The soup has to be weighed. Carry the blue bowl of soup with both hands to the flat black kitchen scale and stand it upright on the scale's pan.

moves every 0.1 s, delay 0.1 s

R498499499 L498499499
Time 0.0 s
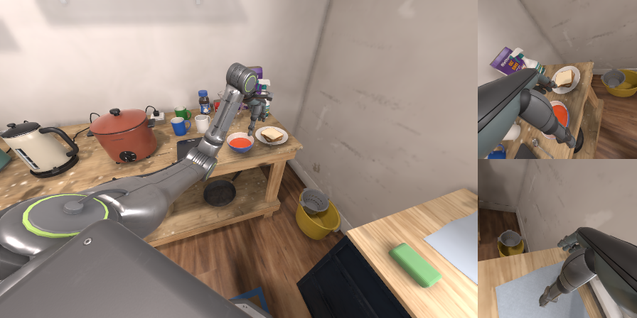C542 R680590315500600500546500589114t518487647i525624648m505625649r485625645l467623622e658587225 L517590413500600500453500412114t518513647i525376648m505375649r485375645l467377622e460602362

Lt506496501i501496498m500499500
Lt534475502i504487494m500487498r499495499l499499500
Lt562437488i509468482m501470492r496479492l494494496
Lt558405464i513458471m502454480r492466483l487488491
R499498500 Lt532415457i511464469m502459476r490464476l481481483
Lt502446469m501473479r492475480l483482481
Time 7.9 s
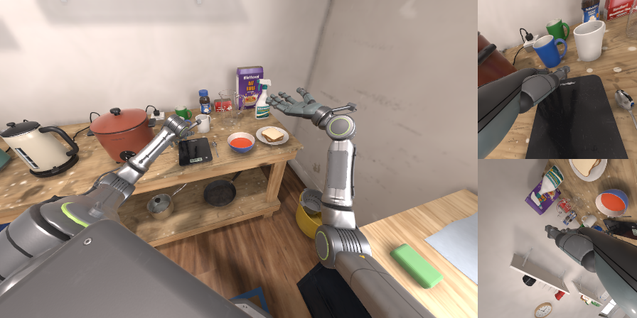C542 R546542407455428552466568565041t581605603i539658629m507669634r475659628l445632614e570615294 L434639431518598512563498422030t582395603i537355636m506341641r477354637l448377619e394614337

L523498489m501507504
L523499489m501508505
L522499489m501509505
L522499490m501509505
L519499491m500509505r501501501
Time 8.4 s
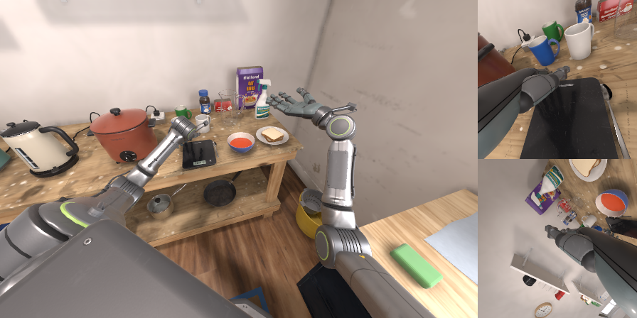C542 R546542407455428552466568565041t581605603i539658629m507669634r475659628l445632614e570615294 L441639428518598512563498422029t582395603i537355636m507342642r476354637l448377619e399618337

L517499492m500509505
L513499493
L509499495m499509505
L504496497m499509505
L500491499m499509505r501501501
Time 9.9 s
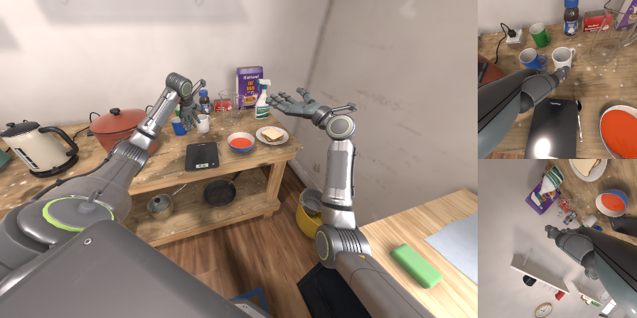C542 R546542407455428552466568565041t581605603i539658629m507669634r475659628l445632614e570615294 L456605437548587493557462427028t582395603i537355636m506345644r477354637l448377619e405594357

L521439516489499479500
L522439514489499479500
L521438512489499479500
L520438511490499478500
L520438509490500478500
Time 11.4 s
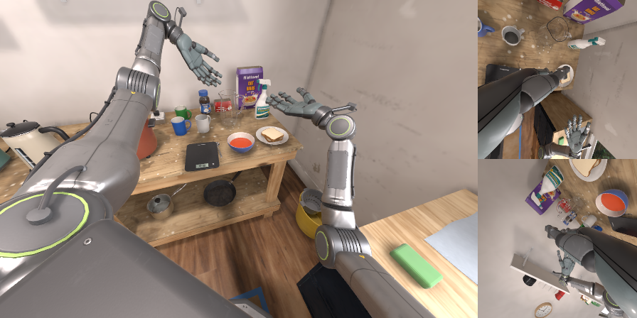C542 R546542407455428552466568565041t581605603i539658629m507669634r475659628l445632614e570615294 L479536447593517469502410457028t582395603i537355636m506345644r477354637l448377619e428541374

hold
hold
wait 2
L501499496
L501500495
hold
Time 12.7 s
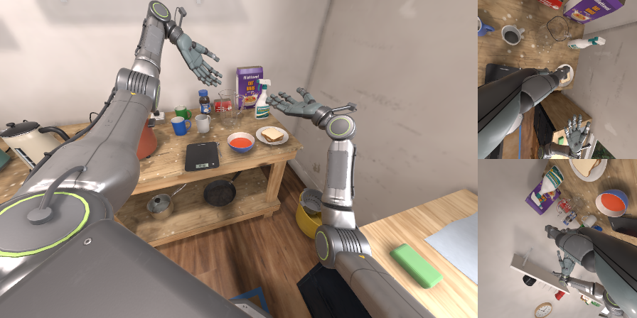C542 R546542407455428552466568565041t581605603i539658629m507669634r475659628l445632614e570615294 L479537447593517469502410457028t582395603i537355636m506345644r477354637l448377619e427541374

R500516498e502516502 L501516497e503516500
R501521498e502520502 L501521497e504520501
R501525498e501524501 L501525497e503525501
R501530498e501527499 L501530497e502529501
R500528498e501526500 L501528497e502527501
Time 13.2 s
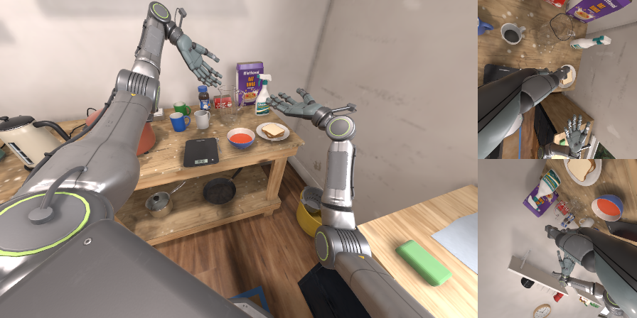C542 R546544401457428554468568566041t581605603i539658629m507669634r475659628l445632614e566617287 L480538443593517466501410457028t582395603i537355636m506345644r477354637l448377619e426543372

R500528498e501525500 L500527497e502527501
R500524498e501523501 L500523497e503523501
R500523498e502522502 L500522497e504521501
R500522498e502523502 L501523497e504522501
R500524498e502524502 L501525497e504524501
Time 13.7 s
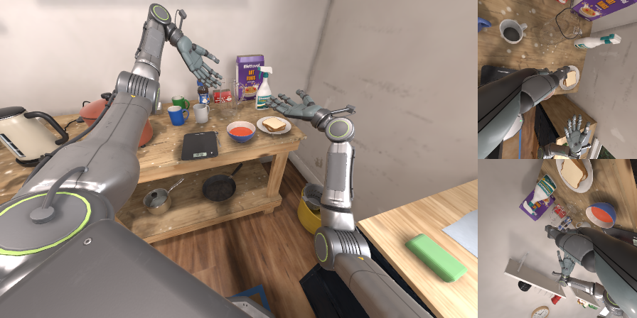C542 R545546403455428553467568565041t581605603i539658629m507669634r475659628l445632614e568617289 L478540444593517468502410457028t582395603i537355636m506345644r477354637l448377619e426544371

R501524498e502524502 L501525497e504524501
R501525498e502525501 L501525497e503524501
R500525498e502524501 L501524497e503523501
R500524498e501524501 L501523497e503523501
R500523499e502523502 L500523497e504522501
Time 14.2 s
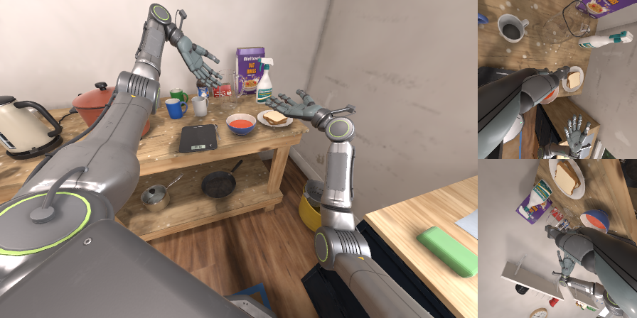C542 R547542406455428552466568565041t581605603i539658629m507669634r475659628l445632614e570614293 L480537446594517469502410457028t582395603i537355636m506345644r477354637l448377619e428541374

R500525499e502524502 L500524498e503524501
R501525498e502524502 L500524498e504524501
R501526498e501525501 L501525498e503525501
R500524498e502524501 L501524497e503524501
R500524498e501524501 L501525497e503525501
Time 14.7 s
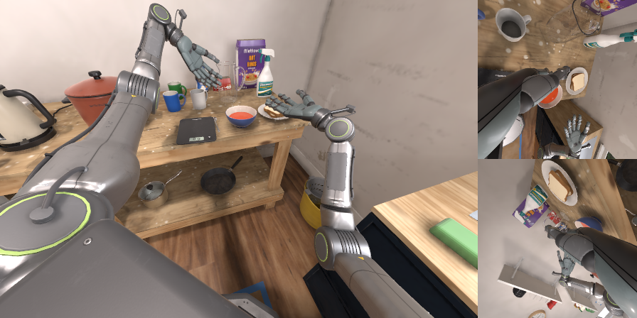C542 R547548402456428553467568565041t581605603i539658629m507669634r475659628l445632614e570619288 L480542442593517468502410457028t582395603i537355636m506345644r477354637l448377619e428546370

R500523498e502523502 L500523497e503523501
R500523498e502524502 L500523497e503523501
R500525498e502525502 L500524497e503524501
R500525498e502525501 L501525498e504525501
R501525499e502525501 L501525498e503524501
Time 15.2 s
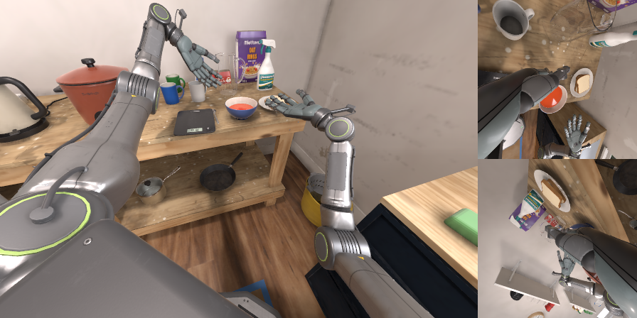C542 R547544405455428553467568565041t581605603i539658629m507669634r475659628l445632614e570616292 L480538445593517468502410457028t582395603i537355636m506345644r477354637l448377619e428543373

R501525499e502524501 L501525498e503524501
R501524498e502524501 L500524497e503524500
R500523498e502524501 L500523497e503523500
R500521498e502523502 L500521498e504521500
R500517499e503521504 L501517498e505517501
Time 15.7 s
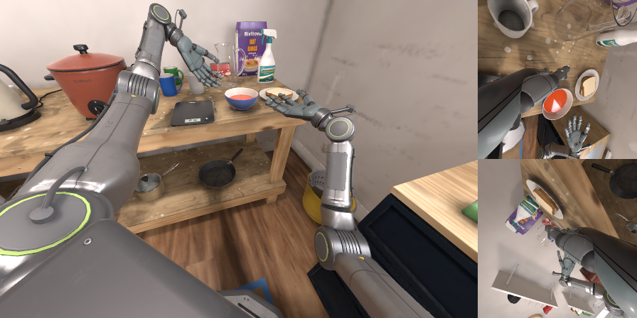C542 R546547403456428553467568566041t581605603i539658629m507669634r475659628l445632614e568619290 L479542444593517468502410457028t582395603i537355636m506345644r477354637l448377619e426546372

R500513498e503515503 L501512498e505512501
R500507498e502509502 L501507497
hold
hold
hold
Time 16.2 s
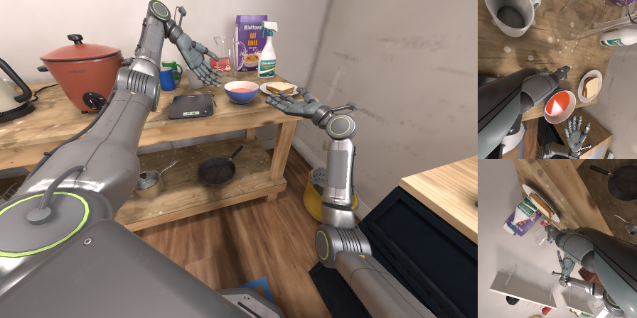C542 R545541405455428552466568565041t581605603i539658629m507669634r475659628l445632614e570614293 L478535445594517469502410457028t582395603i537355636m506345644r477354637l448377619e427540372

L500498497
L495493494502498499500
L487486488503497499500
L472480479502494500500
L459477469500493500500
L450480462498492501500
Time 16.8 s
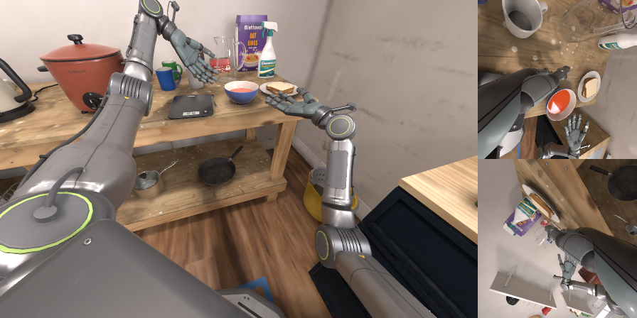C542 R545541405455428552466568565041t581605603i539658629m507669634r475659628l445632614e570614293 L473531441595518474504411455028t582395603i537355636m506345644r477354637l448377619e421543371

L447486457496493501500
L448492454493493503500
R501499499 L450497452490494504500
L453501449488494505500
L456505446486495506500
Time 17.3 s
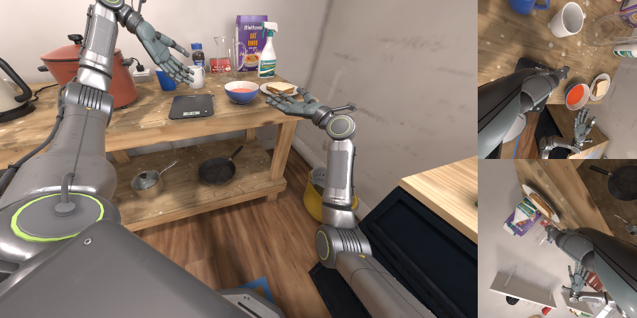C542 R546541405455428552466568565041t581605603i539658629m507669634r475659628l445632614e570614293 L452527423597519484512408464028t582395603i537355636m506345644r477354637l448377619e394547359

L461509443484496507500
L467514442483497508500
L475520442481499509500
L482527443480501509500
L489532449480504508500
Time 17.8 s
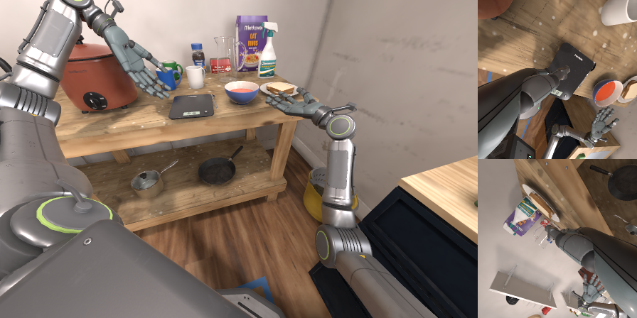C542 R546541405455428552466568565041t581605603i539658629m507669634r475659628l445632614e571614293 L438533400596525485523404488028t582395603i537355636m506345644r477354637l448377619e371542340

L495535458482505506500
L500534473488505503500
L503532487
L506523496
L509515500
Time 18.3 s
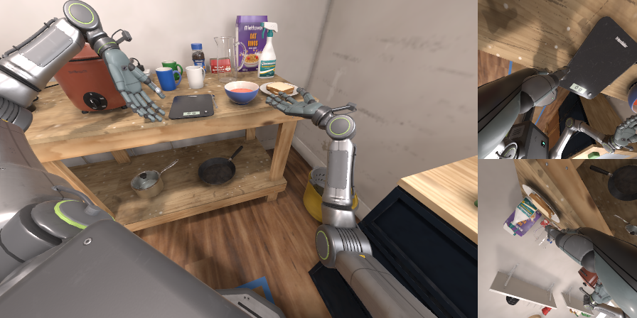C542 R546541405455428552466568565041t581605603i539658629m507669634r475659628l445632614e571614293 L437548387593526475529404506028t582395603i537355636m506345644r477354637l448377619e362540330

L512507502
L515502502
L516500502
L517499501
L517499502
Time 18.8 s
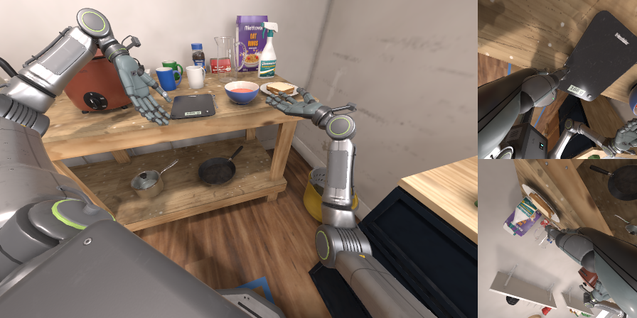C542 R546541405455428552466568565041t581605603i539658629m507669634r475659628l445632614e571614293 L442550388593527475530405506028t582395603i536354635m506345644r477354637l448377619e365545334

L516499502
L513499501i502502501
L509498500
L503495499i503502501
L499490498
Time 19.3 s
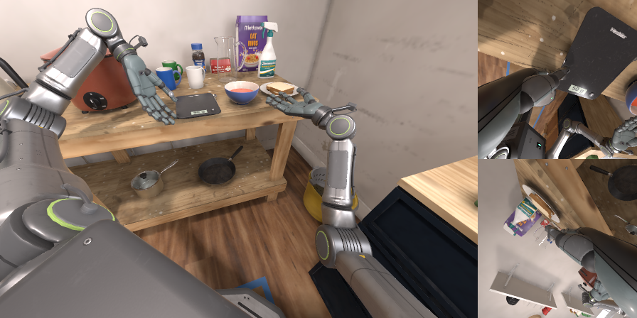C542 R546541405455428552466568565041t581605603i539658629m507669634r475659628l445632614e571614293 L447550389593527475530405506028t582395603i536354635m506345644r477354637l448377619e369550339

L496481497i502502502
L496471498501499499500
L498463508505498496500i499500500
L500458520510497492500
L504459533515497489500i499499499
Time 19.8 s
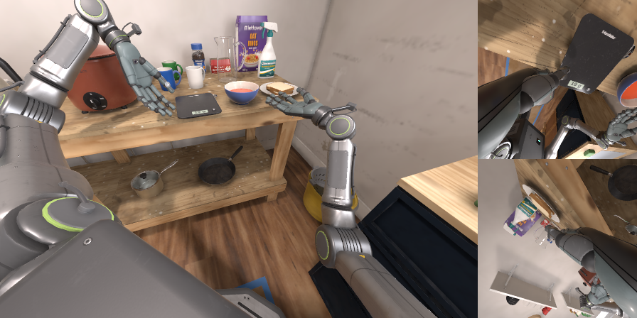C542 R546541405455428552466568565041t581605603i539658629m507669634r475659628l445632614e570614293 L446540391594526477527404503027t582395603i538356637m506345644r477354637l448377619e370547340

L507463542518497489500
L513470549520499490500
L518477553521501492500
L525485556520502494500
L530492556518503496500
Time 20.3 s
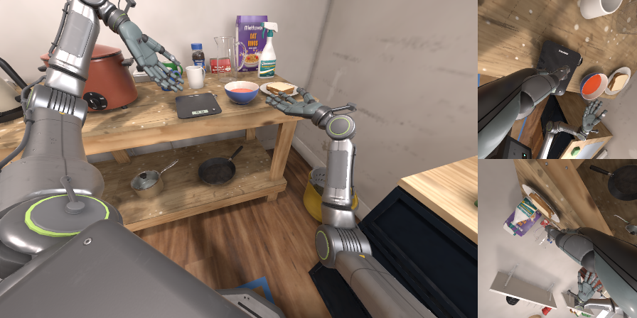C542 R546541405455428552466568565041t581605603i539658629m507669634r475659628l445632614e570614293 L450526411597518483514404477028t582395603i537355636m506345644r477354637l448377619e381546350

L535499555515504497500
L539505552512505498500
L543511549509505499500
L545517545506506499500
L544522539502506498500
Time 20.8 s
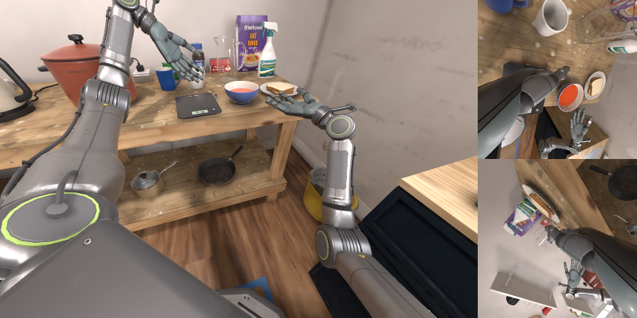C542 R546541405455428552466568565041t581605603i539658629m507669634r475659628l445632614e570614293 L464527434596518478508410458028t582395603i537355636m506345644r477354637l448377619e405546365

L539525532499505497500
L531524522498504497500
L521519514498502498500
L512512506499501499500
hold
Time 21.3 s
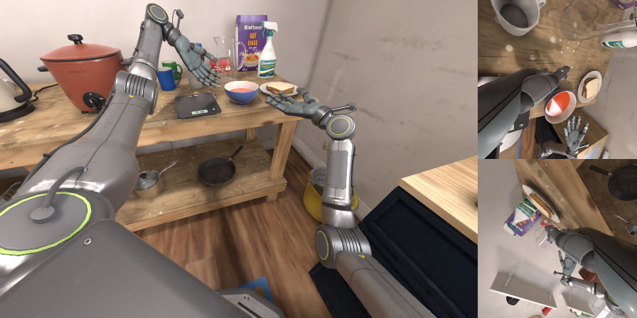C542 R545541405455428552466568565041t581605603i539658629m507669634r475659628l445632614e570614293 L477536445595514471501409459028t582395603i537355636m506345644r477354637l448377619e425542371

hold
hold
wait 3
L500499499
hold
hold
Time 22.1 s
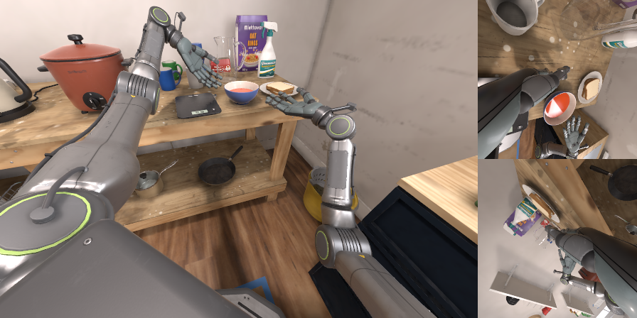C542 R545541405455428552466568565041t581605603i539658629m507669634r475659628l445632614e570614293 L478538446595514471501409459028t582395603i537355636m506345644r477354637l448377619e426542372

hold
R496500502498497499500 L503501497497501498500
R492500507495495498500 L507503496494502497500
R485501514492492498500 L513507494490503495500
R480502519491491497500 L518508492489504495500
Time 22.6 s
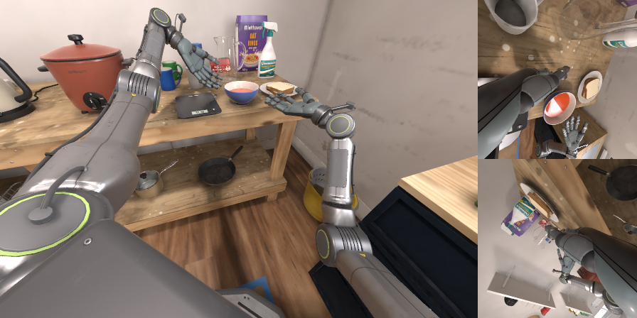C542 R544541406453429553465570563041t581605603i539658629m507669634r475659628l445632614e571613294 L478538446595511470499408462028t582395603i537355636m506345644r477354637l448377619e428541372

R478501519492492498500 L519508491491503496500
R479501516494494498500 L518505490494502497500
R483500511 L515503489496501499500
R486499508 L513501489
R490498505 L511500490
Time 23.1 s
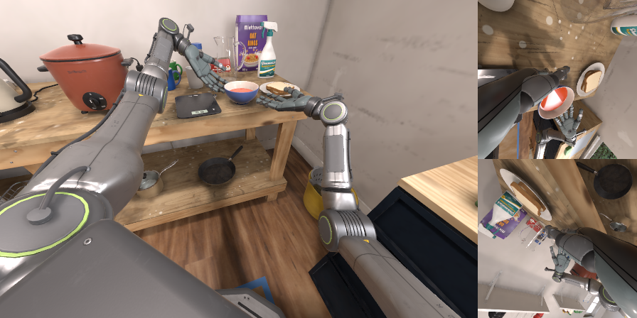C542 R535543414446436554461576551041t581605603i539658629m507669634r475659628l445632614e571604299 L485541443594502465492404473028t582395603i537355636m506345644r477354637l448377619e432543373

R492499504 L509499491
R494499502 L507499493
R494499502 L506498494
R497497500 L505497495
R498495499 L503494496
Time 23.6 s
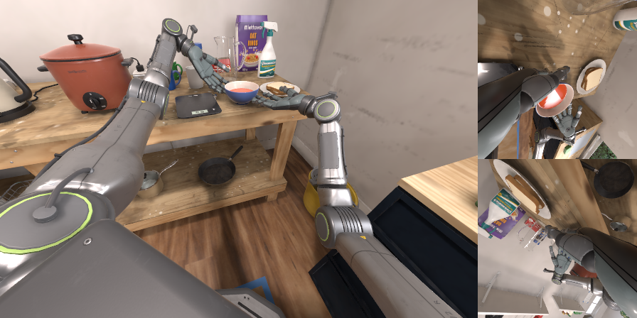C542 R531543416445436554462577551041t581605603i539658629m507669634r475659628l445632614e569602301 L489541441594502465493404474028t582395603i537355636m507344643r477354637l448377619e431547373

R499491498 L502492497
R499489499 L502489497r499501501
R499488498r500499501 L502488497m500503502r500502502
R499488498r500498502 L501489496m500504503
Rr500498503 L501492496m500505503r500504503
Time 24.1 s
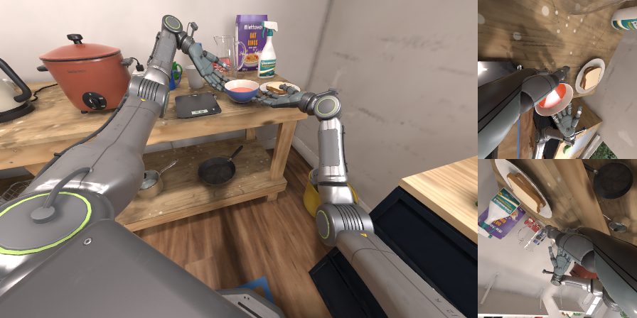C542 R531541416444437555462578550042t581605603i539658629m507671633r475662626l445632614e569601301 L490539441594503465493404474029t582395603i537355636m506342642r476351636l448377619e432545373

Rr500497503 Lr500505503
Rm499497502r500496504 Lm500506503
Lm500505503r501505503
Rm499497502r500496504 Lm500505503
Rm499498502r500495503l500502497 Lm500505503r501505503
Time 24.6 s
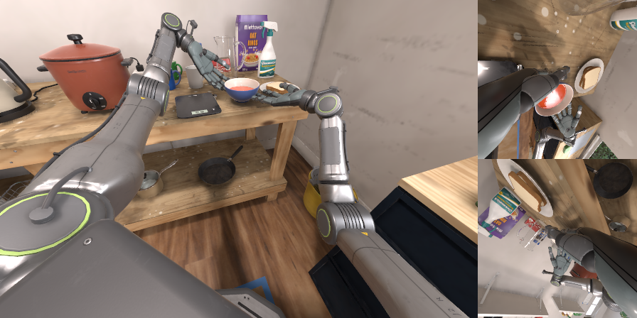C542 R531540416444438555463578550042t581605603i539658629m507670633r475662627l445632614e569600302 L489538441594503465493404474028t582395603i537355636m507344643r476353637l448377619e432544373

Rr500496503
Rm499498502r500496503 Lm500505503
Rl499502498
Rr500496502 Lm500505503r500504501
Rl499504496
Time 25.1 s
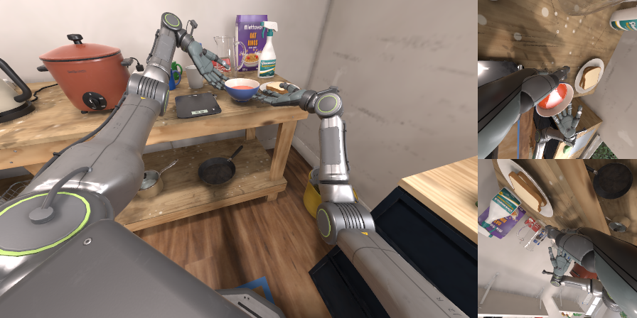C542 R531540416444438555463578550041t581605603i539658629m507670634r475660629l446631615e570600302 L489538441594503465493404474028t582395603i537355636m507344644r476354638l448377619e432544373

Rl499503497
R499496498 Lm500505502
Rr500498502
Lr501502501
Rr500498502l500503497 Lr501501501
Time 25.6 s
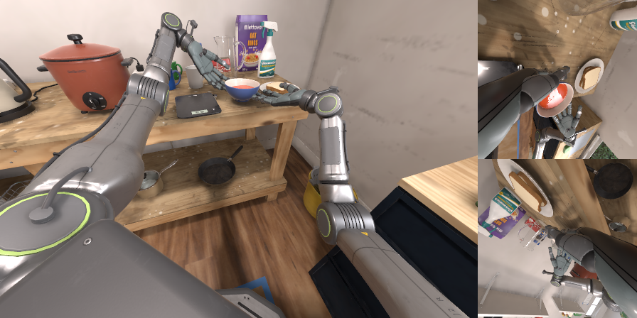C542 R531540416444438555463578550041t581605603i539658629m507670634r475659628l445631615e569600302 L489538441594503465493404474028t582395603i537355636m507345644r476356638l448377619e432544373

Rr500498502 Lm499505503
Rl499503497
hold
Rl499503497
Rm498499502
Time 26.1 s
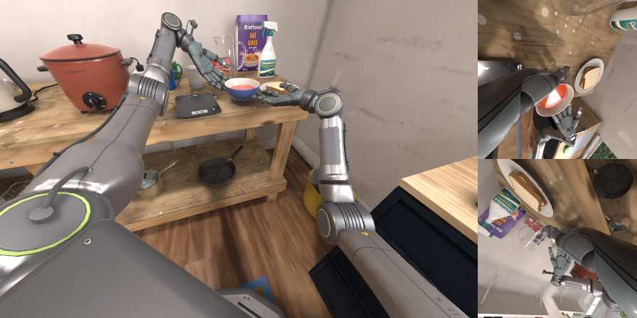C542 R531540416444438555463578550041t581605603i539658629m507670634r474660628l446630616e570600302 L489538441594503465493404474028t582395603i537355636m507345644r476354637l448377619e432544373

Rl499503497
Rl499503497
Rm498499501r501497503
Rm498500500
Rm498500499l499503497 Lr501502501
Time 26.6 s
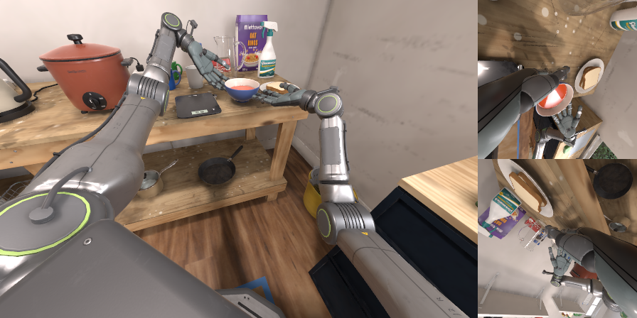C542 R531540416444438555463578550042t581605603i539658629m507671634r474660628l446630616e570600302 L489538441594503465494404474028t582395603i537355636m507345644r476354638l448377619e432544373

Rr501496503
Rm499497501
Rm499495503
Rm499495503 Lm498506503r500501501
hold
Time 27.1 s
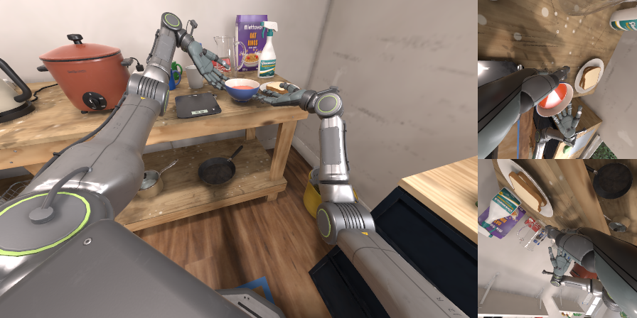C542 R531540416444438555463578550042t581605603i539658629m507670633r475659629l446630616e570600302 L489538441594503465493404474028t582395603i537355636m507345644r477355638l448377619e432544373

R499494498 L502495496
R498490499 L501492496
R496484500501499502500 L499485495500499498500
R493478502501497502500m499499502r500498501 L495479494500498499500
R489474504501495502500 L489474493500496500500m499506503
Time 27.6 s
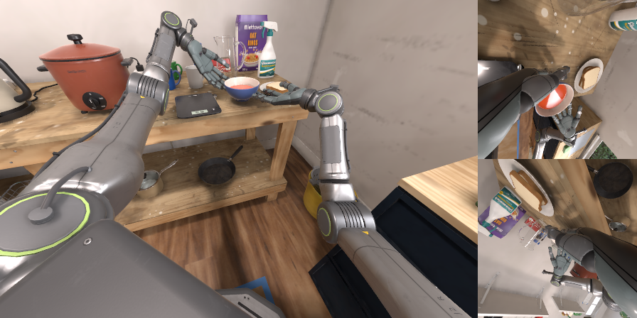C542 R531538416444438555462578550041t581605603i539658629m507669634r475659629l446630616e570599302 L489536441594503466493404474028t582395603i537355636m506345644r476354637l448377619e432543373

R485472507502493502500 L482472491501493501500r501502502
R479474509502490502500 L476475489501490501500
R474480510502487502500 L470481485502488502500r502503501
R470487508501486502500 L467488481501486502500r502503501
R470492506501485502500 L467492477502486503500r502503501
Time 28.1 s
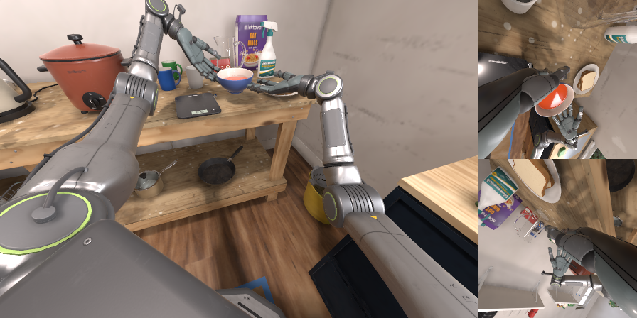C542 R524530420438438548457578545041t581605603i539658629m507669634r475660628l446630616e572586308 L481528439597507477500404471028t582395603i537355636m507345644r476353638l448377619e423544371

R470494502501485503500 L468495472501486503500
R470495498501485503500 L469496468501486503500
R470496494501485503500r500498503 L471498465501486503500
R469498490501485502500 L472500462501486503500
R471501488501485502500 L475502461501487503500
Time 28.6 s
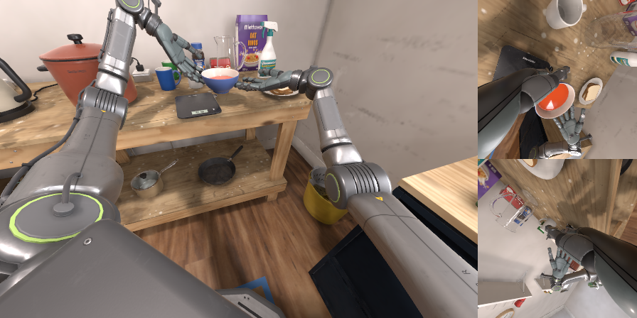C542 R512529421430438534448578535041t581605603i539658629m507670634r475660628l446630616e570573312 L467527429599514499513405470028t582395603i537355636m507345644r476354637l448377619e399551362

R473504486501487503500 L479506462500488503500
R478507486501489503500r501497501 L484509467500491502500r501503502
R482510487501492503500 L490512473500493501500
R488512489 L494514481500496500500
R492514492500497502500 L498515488
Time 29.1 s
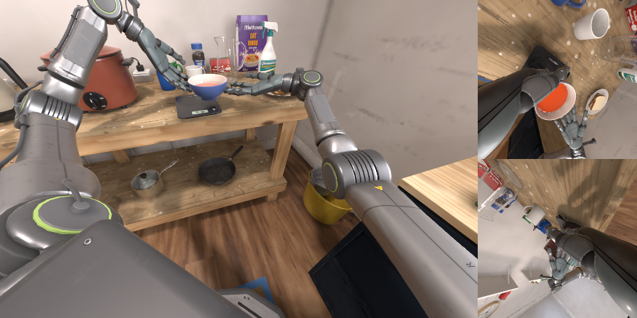C542 R502532416425437521442578525041t581605603i539658629m507670634r475660628l446630616e566566314 L458531416597520516524407473028t582395603i537355636m507345644r477354637l448377619e376548345

R495513494 L500514494
R497511496r500498502 L502512496
R497508496 L502509498
R497505496 L502506498
R498503496m498499500r499499501 L502503498
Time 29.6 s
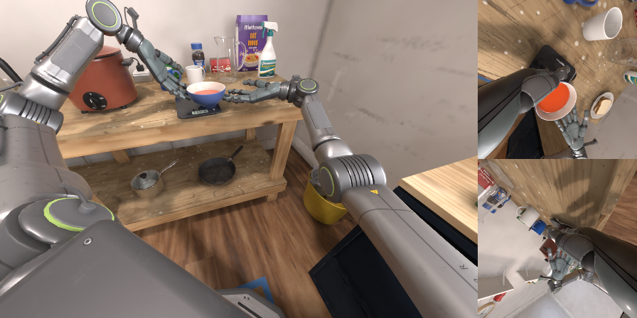C542 R501538415424438519442578523041t581605603i539658629m507669635r475658629l446630616e565569313 L457537414596521518525407473028t582395603i537355636m507345644r477355638l448377619e369547339

R498502497m498500500r499501500 Lm498504503
Rm498501499r499501500
Lm499503502
Rr500500499 Lm499503502r499500500
Rm500501500r500500499 L501498499m500502501
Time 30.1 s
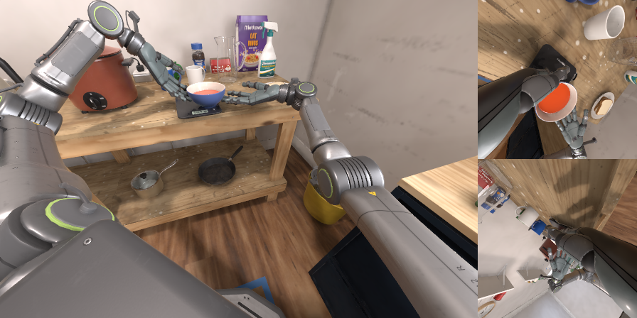C542 R500540415425437519441577523041t581605603i539658629m506669635r474659629l446630616e565570313 L457539414596520518525407473027t582395603i537355636m506346645r477356639l448377619e369547338

R500498497 Lr499499499
R502498497r500501500 L498498499r500499499
R506498497 L495498499r500499499
R511498497 L490498498m500501501
R515498497501500501500m501500500 L486499498m501500500r500499500
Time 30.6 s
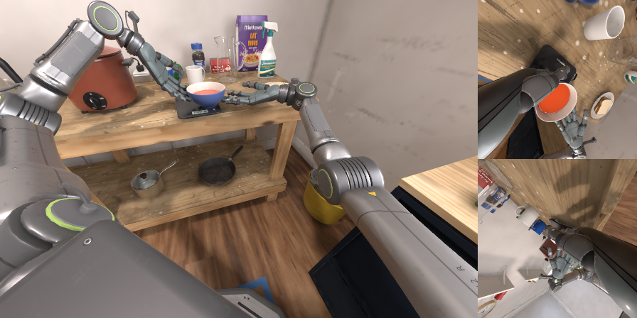C542 R501540415425436519440577523042t581605603i539658629m506670634r474660628l446630616e565570313 L456539414596520518524407473027t582395603i537355636m506347645r476355638l448377619e368547338

R517498497 L484499499m501498499
R516498497 L485498499m501498498
R512499498 L489498499
Lm500499499
hold
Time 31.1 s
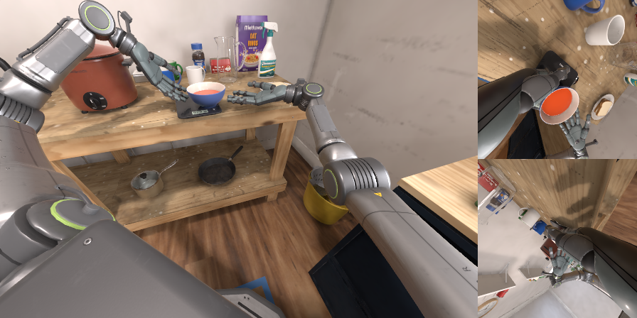C542 R507540415426436518440576524041t581605603i539658629m507670634r474660629l446630616e569571313 L451539414597519518524407473027t582395603i537355636m507346644r476354638l448377619e364542333

hold
R500498497
hold
hold
hold
